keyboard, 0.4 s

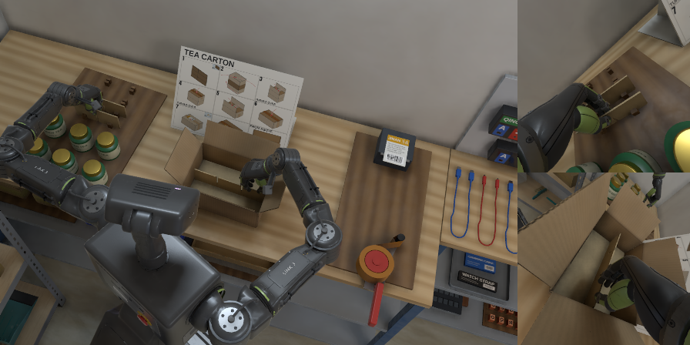R 89 1492 846, 11 99 -4, -92 12 38, 18, tips 15 30 124, 21 63 126, 4 63 125, -12 64 121, -28 66 109. L -461 1509 1145, 0 100 0, -35 0 -94, 0, tips 15 -39 124, 24 -54 125, 7 -54 125, -10 -41 65, -21 -40 59. Base. Camera 1582, 6 85 52, 100 -7 0

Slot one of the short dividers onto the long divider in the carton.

L> r17 thumb 0 -1 0 index 0 2 -1 middle 0 1 -1 ring 0 0 -2 little 1 -1 -1
